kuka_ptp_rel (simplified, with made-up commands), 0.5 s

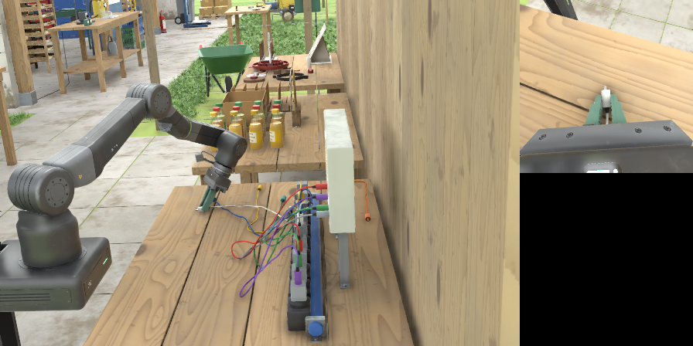R joints -61 79 34 18 92 -147, 356 551 16, -47 -21 -86, -42 91 0, 14. Torso joints 503. Base. Camera 742 -1509 794, -9 95 -31, 100 7 -7

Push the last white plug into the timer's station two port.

PTP_REL {A1 -0.06, A2 -5.66, A3 1.62, A4 -0.23, A5 3.56, A6 3.69}
GRIP(0.3)
